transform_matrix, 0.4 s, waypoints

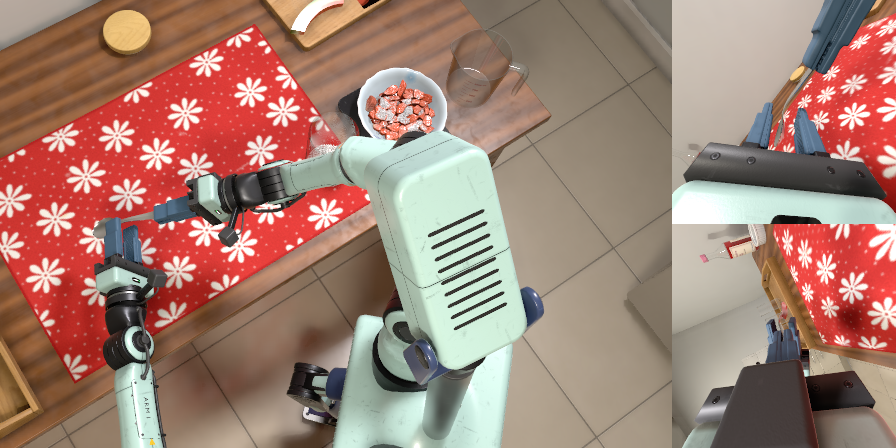R 409 -251 203, 86 31 -40, -42 -1 -91, 2. L 475 -214 179, 34 -93 -15, -58 -7 -81, 32. Camera 128 215 1658, -1 -33 -94, -98 -19 8
right matrix: 0.290 -0.417 0.862 0.409 -0.950 -0.014 0.313 -0.251 -0.118 -0.909 -0.400 0.203; gripper: 0.002
left matrix: -0.742 -0.581 0.335 0.475 -0.362 -0.074 -0.929 -0.214 0.565 -0.811 -0.155 0.179; gripper: 0.032

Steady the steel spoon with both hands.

right matrix: 0.280 -0.433 0.857 0.402 -0.953 -0.019 0.302 -0.263 -0.114 -0.901 -0.418 0.210; gripper: 0.000
left matrix: -0.677 -0.621 0.394 0.449 -0.492 -0.016 -0.871 -0.152 0.547 -0.784 -0.294 0.187
